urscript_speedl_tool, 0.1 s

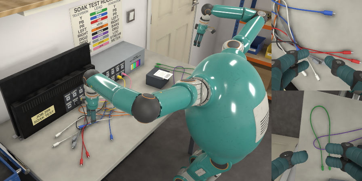R 409 734 1571, -9 99 5, -42 1 -91, 26, tips 0 -22 130, 12 21 131, -12 21 130. L -195 784 907, -12 98 15, 25 17 -95, 26, tips 0 22 146, 12 -21 147, -12 -21 147. Base. Camera 1785, 0 57 82, 100 -1 0

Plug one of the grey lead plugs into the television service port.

speedl(in_tool([0.000, 0.000, 0.000, 0.00, 0.00, 0.00]), a=5) # right
rq_move(202) # right
set_thumb([0.000, 0.000, 0.000]) # right
set_index([0.000, 0.000, 0.000]) # right
set_middle([0.000, 0.000, 0.000]) # right
speedl(in_tool([-0.130, 0.017, 0.096, 0.18, -0.23, -1.43]), a=5) # left
rq_move(202) # left
set_thumb([0.000, 0.000, 0.000]) # left
set_index([0.000, 0.000, 0.000]) # left
set_middle([0.000, 0.000, 0.000]) # left
set_base([0.000, 0.000, 0.00])
